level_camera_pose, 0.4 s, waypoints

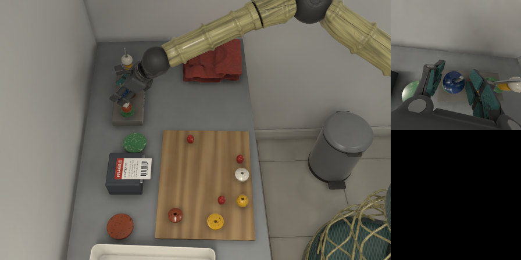R -263 1080 860, -60 79 12, 20 0 98, 58. Base. Camera 1234, -1 84 55, 100 1 0
R434770465440579512520500598058 B500500500

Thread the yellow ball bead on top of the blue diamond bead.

R465764448440579511517500599057
